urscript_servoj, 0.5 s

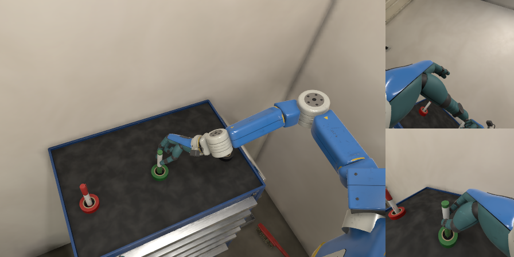R joints 63 68 -71 106 33 -43 123, 682 -172 100, 37 58 -73, 86 -50 4, 5, tips 15 33 124, 15 60 126, 7 45 63. L joints 5 28 14 128 85 -37 42, 515 187 292, 25 -97 6, -90 -26 -35, 96, tips 15 12 123, 21 -106 124, 4 -106 125. Torso joints 681. Camera 417 310 1004, 20 -57 -79, -89 -44 9
servoj([1.1056, 1.1871, -1.2343, 1.8533, 0.5687, -0.7545, 2.1534]) # right
rq_move(243) # right
set_thumb([0.015, 0.033, 0.124]) # right
set_index([0.015, 0.060, 0.126]) # right
set_middle([0.007, 0.045, 0.063]) # right
servoj([0.0897, 0.4964, 0.2359, 2.2371, 1.4858, -0.6499, 0.7392]) # left
rq_move(0) # left
set_thumb([0.015, 0.012, 0.123]) # left
set_index([0.021, -0.106, 0.124]) # left
set_middle([0.004, -0.106, 0.125]) # left
set_torso([0.681])

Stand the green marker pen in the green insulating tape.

servoj([1.0796, 1.1731, -1.2311, 1.8443, 0.5323, -0.7471, 2.1670]) # right
rq_move(255) # right
set_thumb([0.016, 0.040, 0.122]) # right
set_index([0.016, 0.053, 0.123]) # right
